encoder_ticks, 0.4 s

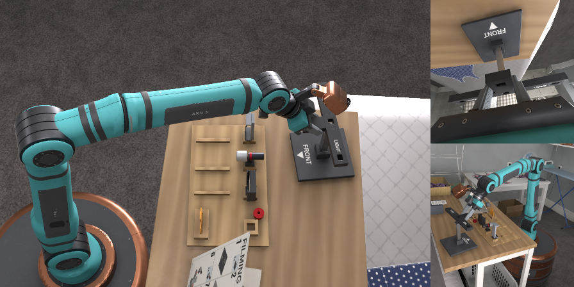R joints -11 5 96 -11 41 17, 838 131 185, 63 1 -78, -1 100 0, 40. Camera 502 -669 1482, 4 51 -86, 99 -11 -2
1917,2110,3141,1927,2510,2241,40

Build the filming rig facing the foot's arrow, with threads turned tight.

1918,2110,3153,1924,2496,2245,30
